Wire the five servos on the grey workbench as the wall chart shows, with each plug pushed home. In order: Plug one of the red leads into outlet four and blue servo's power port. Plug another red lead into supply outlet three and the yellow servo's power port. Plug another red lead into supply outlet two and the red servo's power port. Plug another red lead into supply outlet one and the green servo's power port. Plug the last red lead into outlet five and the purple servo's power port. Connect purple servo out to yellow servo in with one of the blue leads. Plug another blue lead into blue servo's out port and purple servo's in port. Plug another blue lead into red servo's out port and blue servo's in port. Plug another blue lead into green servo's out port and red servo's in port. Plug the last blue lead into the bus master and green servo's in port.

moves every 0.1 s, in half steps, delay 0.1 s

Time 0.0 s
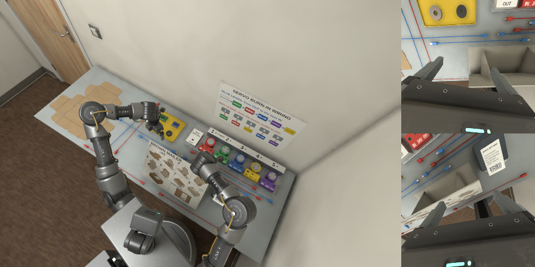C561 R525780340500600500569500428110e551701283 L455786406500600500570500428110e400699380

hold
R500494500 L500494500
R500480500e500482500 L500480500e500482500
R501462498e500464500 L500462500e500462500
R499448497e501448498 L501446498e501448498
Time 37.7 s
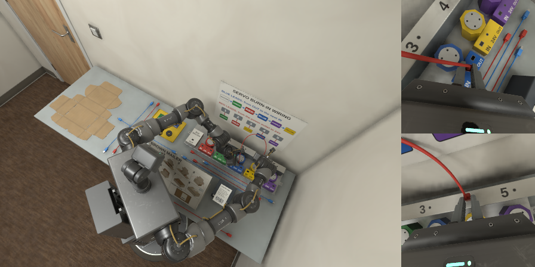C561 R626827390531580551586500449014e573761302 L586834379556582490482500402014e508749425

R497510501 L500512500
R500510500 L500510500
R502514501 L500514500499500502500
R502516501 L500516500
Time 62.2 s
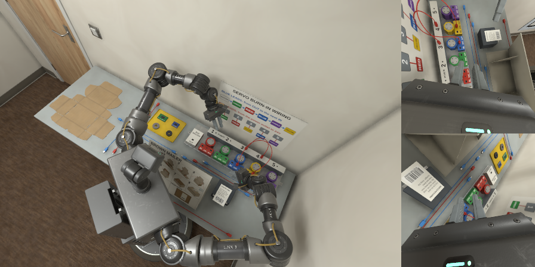C561 R558794350449574544444432548021e586716257 L546765406536582455422500438021e463717456

R423542549552412471500
R432546553556416472500
R439554558557418475500
R447562565561420476500
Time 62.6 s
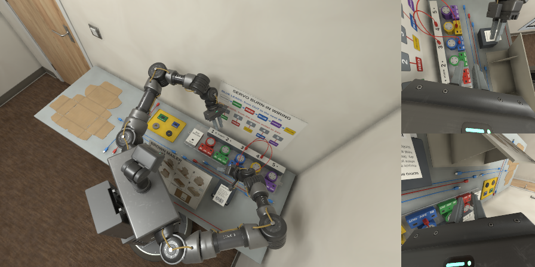C561 R546802359439569539423437493021e586722273 L546765406536582455422500438021e463717456

R452564567563422477500
R455566566564424478500
R453570565566426480500
R453580565565430482500
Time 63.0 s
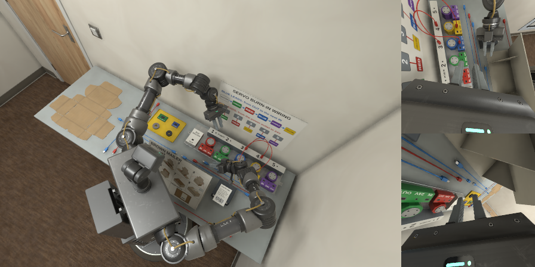C561 R537815372430563533436463433021e581733292 L546765406536582455422500438021e463717456

R453590561562438485500e458594587
R458602552552448488500e454608570
R466596538538464491500e457598550
R479572522521482495500e467566534
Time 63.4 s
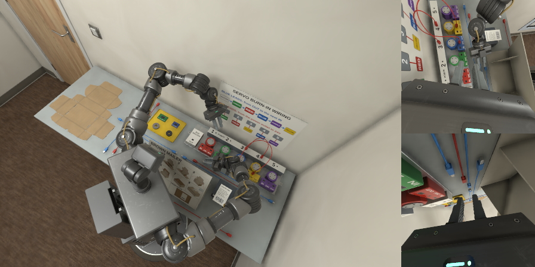C561 R529833382423558527464496407021e572752306 L546765406536582455422500438021e463717456

R488542508510494497500
R497518501
hold
L500500500
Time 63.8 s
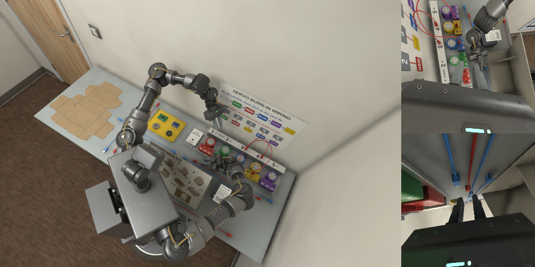C561 R527839383423557528466500406021e570757309 L546765406536582455422500438021e463717456

R500500500
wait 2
R491504501500500500508
R483508506
R465520512500498500500
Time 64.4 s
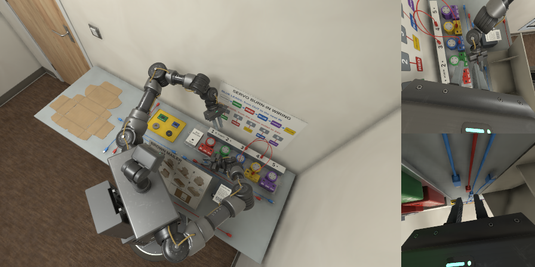C561 R526839384423557528466500406029e569757309 L546765406536582455422500438021e463717456

R452528518500496500500e475532520
R446536518e471540525
R452534518
R468526511
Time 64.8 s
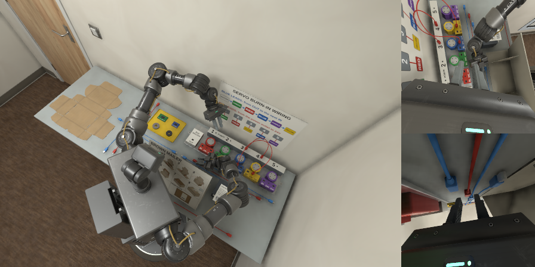C561 R516846387422557526468500405029e564764313 L546765406536582455422500438021e463717456

R483516506
hold
hold
hold
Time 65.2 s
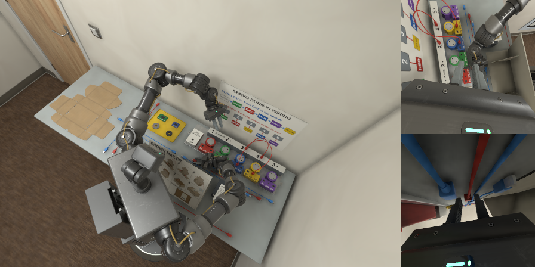C561 R515847388422557526468500405029e563765314 L546765406536582455422500438021e463717456

hold
R500500500500500500471 L500500500500500500513
hold
hold
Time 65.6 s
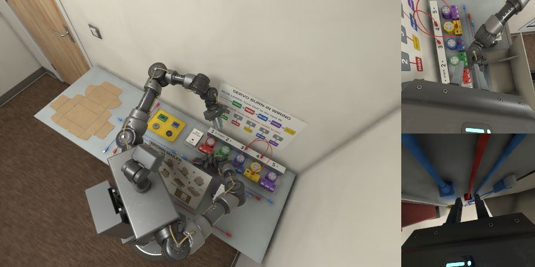C561 R515847388422557526468500405018e563765314 L546765406536582455422500438025e463717456

hold
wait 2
R500492500
R499478502
R499446502500504500500
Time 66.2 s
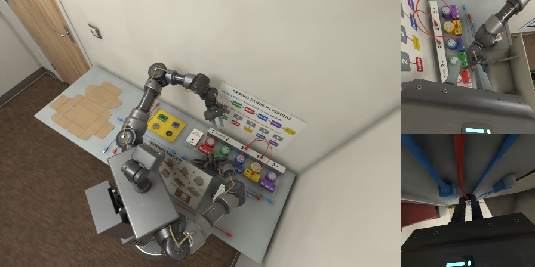C561 R515846388423557526468500405014e563764314 L546765406536582455422500438034e463717456

R497408503501510498500
R498374506499516497500
R495354509499522497500
R492348510498526499500
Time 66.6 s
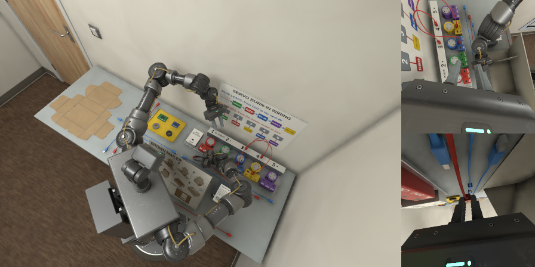C561 R514828389426559532461500408014e571748309 L546765406536582455422500438034e463717456

R489348513499530497500
R485350516498532499500
R481348521500534500500
R476348523500534500500
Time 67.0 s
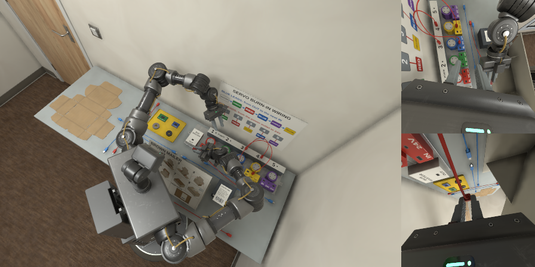C561 R512799391434560546443500418014e576730302 L546765406536582455422500438034e463717456

R473348526500534500500
R469348529502534501500 L494508500
R466352532502534501500 L481524499500502500500
R465358529504534501500 L462552498500504500500
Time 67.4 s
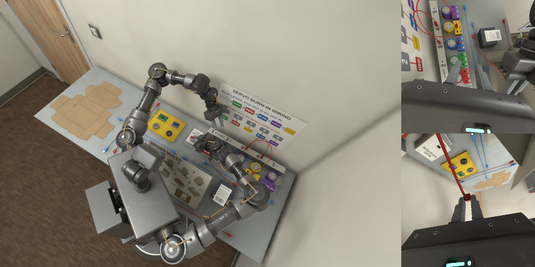C561 R507770396447560560425500433014e572712300 L546766406536582455422500438034e462718456

R468366528504532501500 L441582497500508500500
R491388512503526503500 L427610495500510500500
R532418489501518503500e495442457 L420622490500512500500
R579450462502512501500 L428628481500512500500
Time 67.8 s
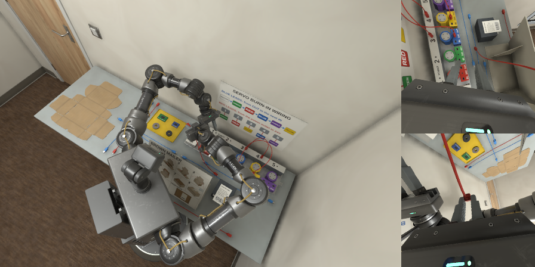C561 R504745400459558571413500450014e567697298 L532786405533582453418500443034e452730461

R611474440 L446632462500512500500
R611482434 L470632445500512500500
R591478447 L489626434500512500500
R555468468 L500602438500510500500e551556485
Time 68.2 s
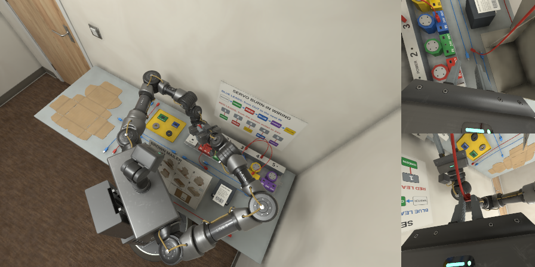C561 R522740390461557572412500452014e575697280 L525808397529582451414500449034e452744461

R524460488 L506570451500506500500
R505450498 L507538471
R498442499 L504516484
R498432499e479460492
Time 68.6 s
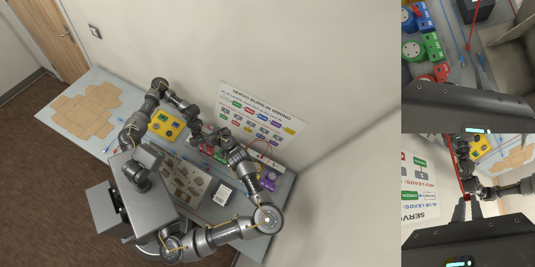C561 R527732387461557572412500452014e574693276 L526821389527582449412500452034e459750459

R498420499e475454492
R500422500e475458492 L500498500
R500438500
R500462500
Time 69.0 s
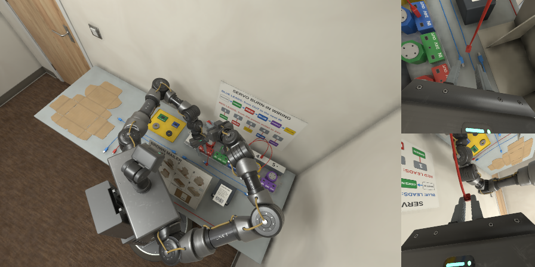C561 R527718387461558572412500452014e570686275 L526821388528582450412500452034e459750459

R500482500
hold
hold
hold
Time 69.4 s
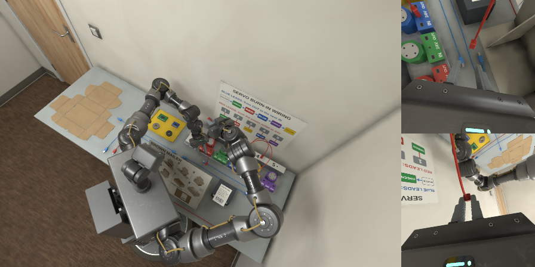C561 R527715387461557572412500452014e569685275 L526821388528582450412500452034e459750459

hold
hold
hold
hold
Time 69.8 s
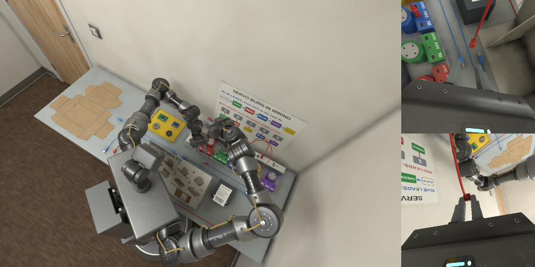C561 R527715387461557572412500452014e569685275 L526821388528582450412500452034e459750459

R500498500
hold
hold
hold
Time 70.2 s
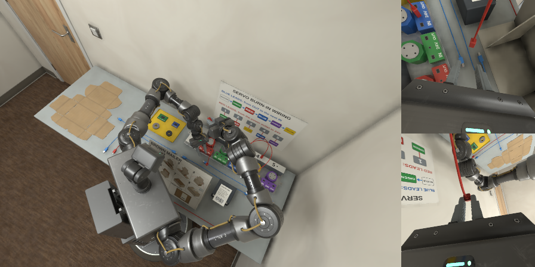C561 R527715387461557572412500452014e569684275 L526821388528582450412500452034e459750459

hold
L505504487500502500500
L513508473
L525514446500504500500
L534518429
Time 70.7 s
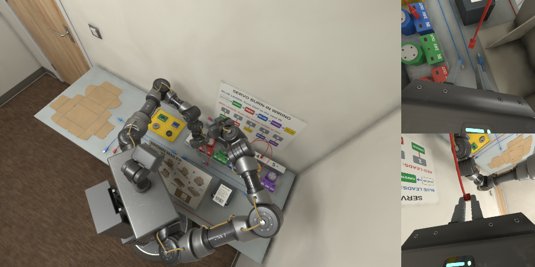C561 R527715387461558572412500452014e569684275 L528822385527582449412500453034e464751457

L532518435
L521512457
L508504479
hold
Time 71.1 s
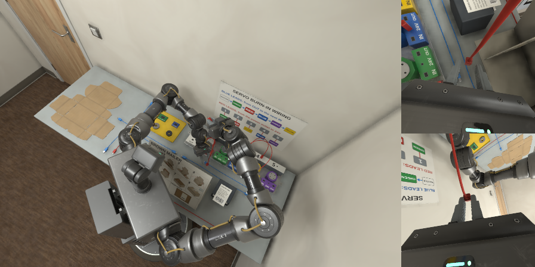C561 R527715387461557572412500452014e569684275 L533825374526582449411500454034e473755453

hold
L500500500
hold
hold
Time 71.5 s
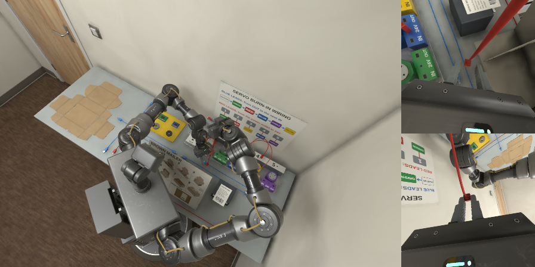C561 R527715387461557572412500452014e569684275 L533825374527582449411500454034e473755453

hold
L500500500500500500466
hold
hold
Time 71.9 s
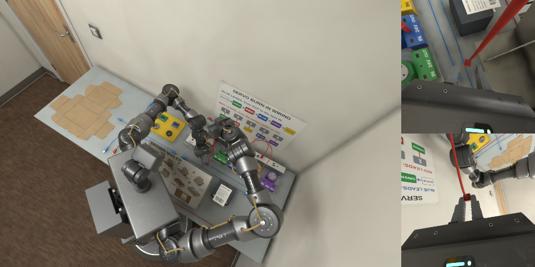C561 R527715387461557572412500452014e569684275 L533825374527582449411500454015e473755453

hold
hold
hold
R504506501496504505500
R511518504491512512500
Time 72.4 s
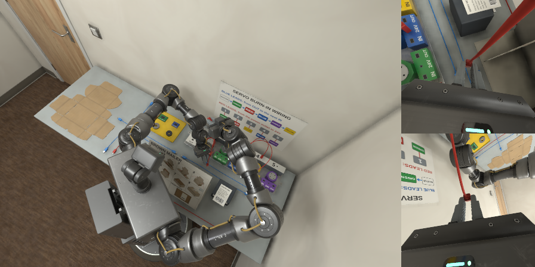C561 R527715387461557572412500452014e569685275 L533825374527582449411500454014e473755453

R526540510482528525500 L500498504502494501500
R541562516471544540500 L501498515503484503500
R554580521465558553500 L502498533506466507500
R562592524462568558500 L501496552509442510500e486480509
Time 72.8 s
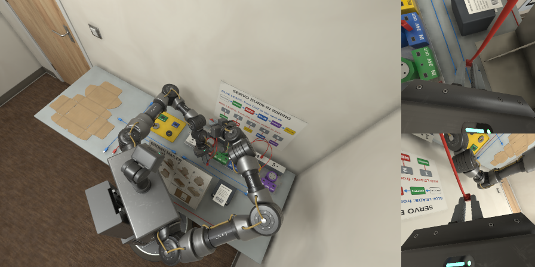C561 R534725390465561571407471479014e572691278 L533824377530583453417499445014e472754454

R563594526462572558500 L501494569511424511500e485474511
R562594524462574560500 L503492576510414506500e487476512
R562594524466574560500 L501492580506410502500e490482505
R563594525469576559500 L500490582503408497500e497482501
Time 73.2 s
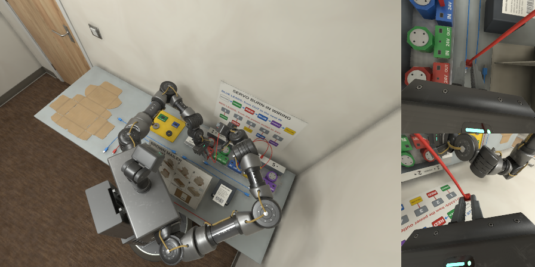C561 R545741394473566570423441526014e576702285 L534823389542587475450500414014e469750455

R563596525469578559500 L501498580501410492500e506488496
R564594523471580559500 L502510578501414486500e513502494
R562594524474580556500 L501526565499428485500e514514492
R561594526476582555500 L499542547499448487500e505532491
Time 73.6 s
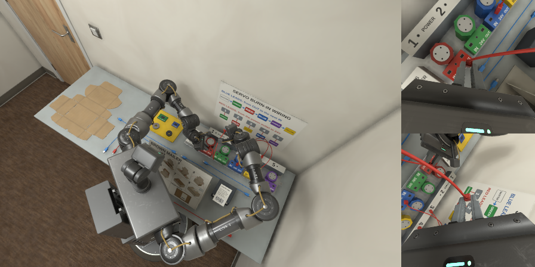C561 R557759399482571568475430567014e578714291 L534824404554584504506501400014e470750455

R556596528478584556500 L498546527499470491500e498538493
R550600530480588557500 L499538513500486496500e493534495
R543602534485588556500 L501522503e493524497
R539602537487590555500
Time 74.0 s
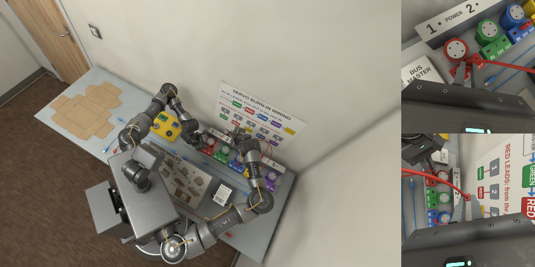C561 R567778405491576564540444572014e577728300 L534831409556581514525500403014e469756454

R533602536488590553500
R528602539490590552500
R520606542493590551500 L498500499
R514614542496588548500
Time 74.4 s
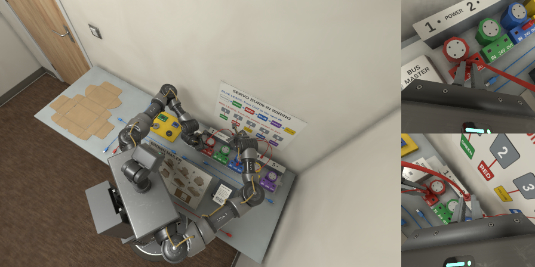C561 R574798412500580560589473535014e571744310 L534832409557581514525500403014e469756454

R509612538497576540500
R506608530499560530500
R505586519502538518500
R503556510501520509500
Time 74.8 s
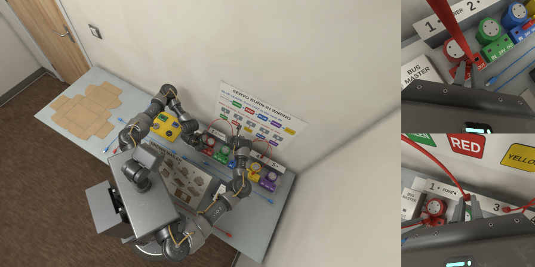C561 R575820419508582557599498490014e561758319 L534832409556581514525500403014e469756454

R503526503
hold
hold
hold
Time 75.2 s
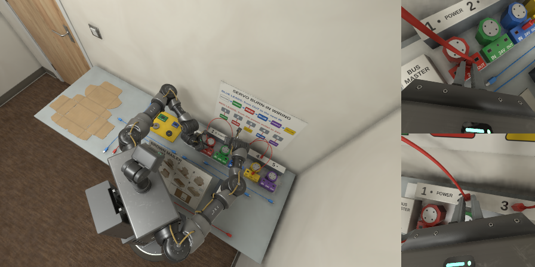C561 R576825420509582556599500485014e559760320 L534832409557581514525500403014e469756454

hold
hold
hold
hold
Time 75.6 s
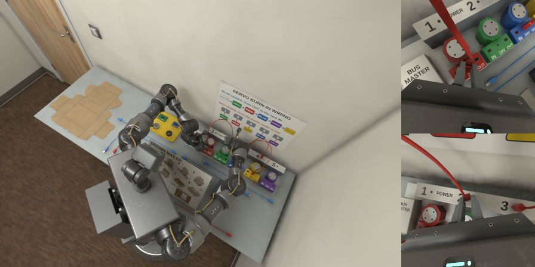C561 R576825420509582556599500485014e559759320 L534832409557581514525500403014e469756454

hold
R500502500 L500500500501500498500
R501506498 L500502500502500494500
L499504497
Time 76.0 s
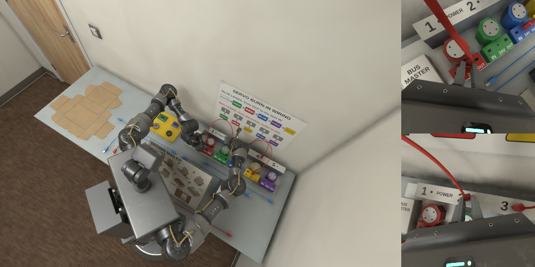C561 R576825420509582556599500485014e559760320 L534832409557581514525500403014e468757455

L499506497
R500504500 L501508498
R500508500 L501510498
R498512499 L500512500
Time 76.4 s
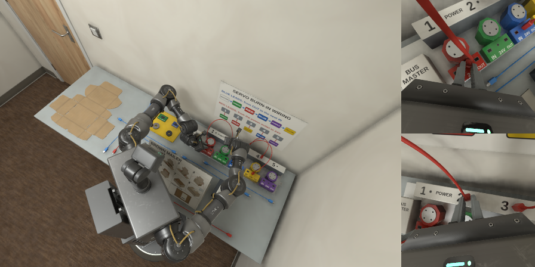C561 R576826419509582556599500485014e559760320 L534834409558580515525500403014e467759455

R498512499 L500510500
R500512500e498500499 L500512500
R501514498 L500514500
R501514498 L500516500
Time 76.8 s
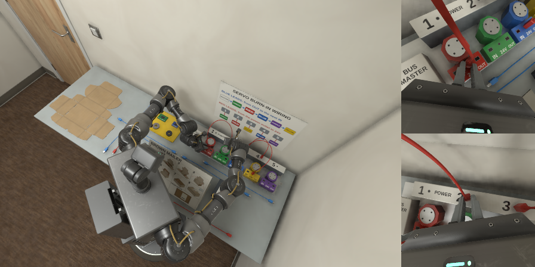C561 R576828420509582557599500485014e559761320 L534835409559579515525500403014e466761455

R501518498 L500518500
R500522500 L500522500
R500524500 L500524500
L502522501
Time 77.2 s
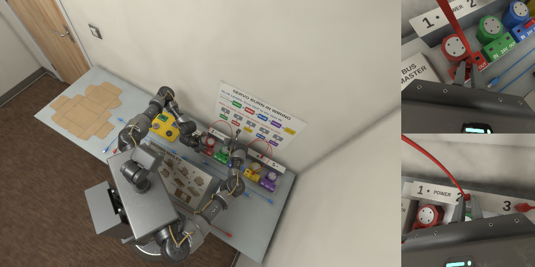C561 R576829420509581558599499485014e559762320 L534837408560579516525501403014e465763455

hold
R500512500 L502514501
R500508500 L502510501
R500504500 L502506501
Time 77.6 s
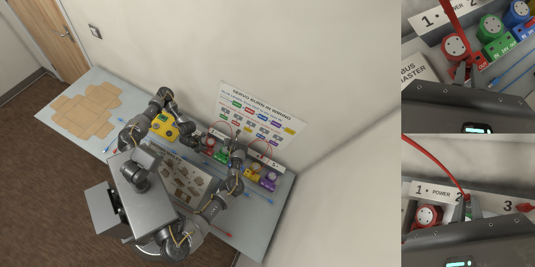C561 R576830420509581558599499485014e558762320 L534837409560578516525500403014e464763455

R500500500 L502504501
L502502501
R501500498500500500500
hold
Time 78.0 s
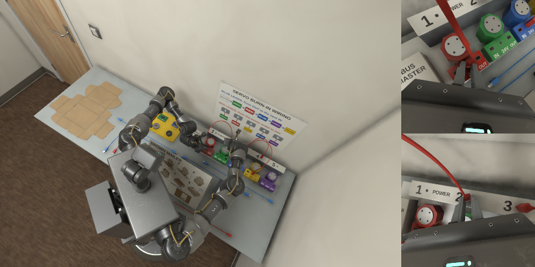C561 R576830420509582557599500485014e558762320 L534837409559579515525500403014e465762455

hold
hold
L500500500500500500500
hold
hold
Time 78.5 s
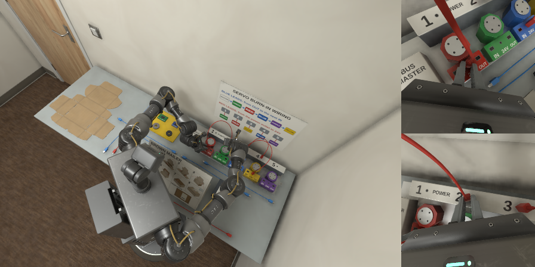C561 R576830420509582557599500485014e559762320 L534837409559579515525500403014e465762455

hold
R500500500500500500510 L500500500500500500510
R500500500500500500507 L500500500500500500507
hold
hold
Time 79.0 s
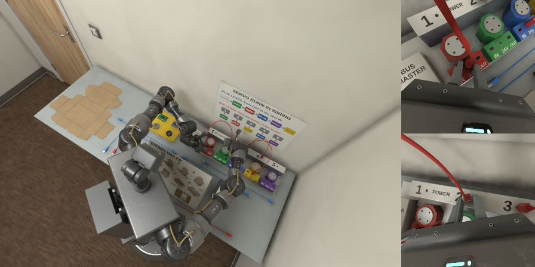C561 R576830420509582557599500485021e559762320 L534837409559579515525500403024e465762455

R499496497 L498498499
R498488493 L497490497
R499474487 L491478496502500501500
R497452475 L479454494
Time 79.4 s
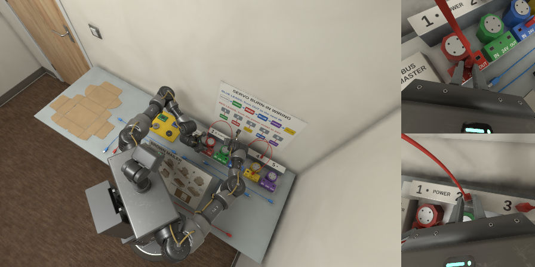C561 R576829419509582557599500485021e561761318 L533836408559579515525500403021e466761455

R494426461 L465430497506502502500
R492402443 L447410514514510503500e533384504
R489388434 L437408536523518507500e508368507
R488390431 L432428564533526509500e454400525
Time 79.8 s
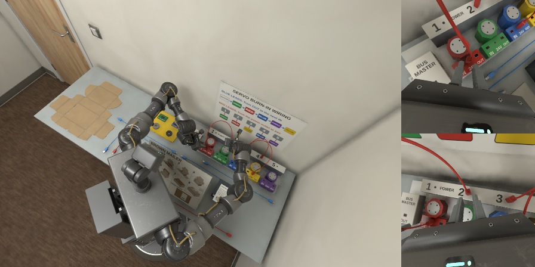C561 R575814411509582557599500485021e571755308 L526822409559579517520505402021e470743456

R487396435 L436454582541532511500e415430531
R483402433497502501500 L437476600547538516500e381456535
R480400426497504501500e534426445 L440488610553544518500
R475400415e533396438 L436498615558548522500e322540527
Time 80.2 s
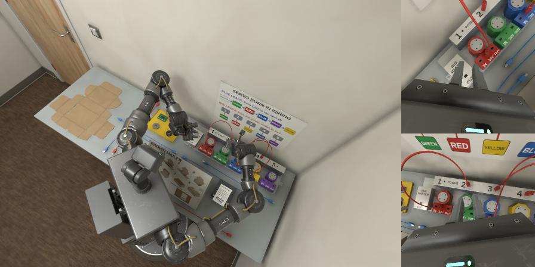C561 R572794398509582557599500484021e578745298 L514813425557578525497532405021e449734462

R472406412499504502500e527376431 L429504612560548523500e314552514
R468412412499506502500e516372431 L425506604557546524500
R467420414497506501500e506382434 L422506596554544525500
R467424414497506501500e499394437 L420508589556544528500
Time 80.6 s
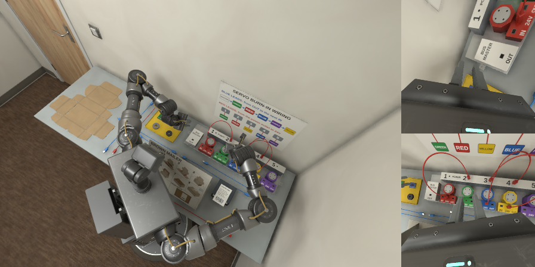C561 R567776382512581557598500480021e582722285 L500814446554576536464560429021e415742462

R465430413497508501500e492402437 L415510585557544531500
R461436412499510502500e484404436 L409512580556544532500
R457440412499510502500e482412437 L403512578555544536500
R464452428499508502500e481428450 L393514572554544538500
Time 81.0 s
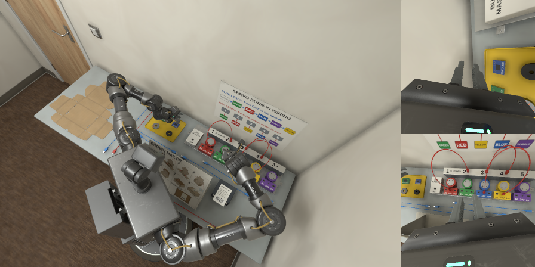C561 R560763365515581556597500475021e580704273 L484816462551572548434568468021e388743453

R473468447497506501500e480440462 L387516565555544541500
R486482469e484458475 L378522564556544543500e399488429
Re490478487 L375524563557544548500e415490431
L372532564556542550500e434496442
